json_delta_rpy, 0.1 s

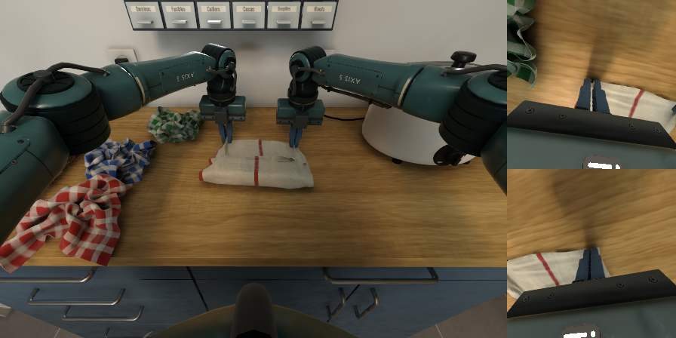R 608 -112 914, 8 0 -100, -5 -100 -1, 2. L 628 77 914, 8 0 -100, -5 -100 -1, 6. Base. Head 0 42. Camera 112 0 1259, 74 0 -67, 0 -100 0

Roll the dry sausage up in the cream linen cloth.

{"right": {"position": {"x": 0.1, "y": 0.5, "z": 1.0}, "grip": 0.00}, "left": {"position": {"x": -0.4, "y": -0.6, "z": 0.0}}}
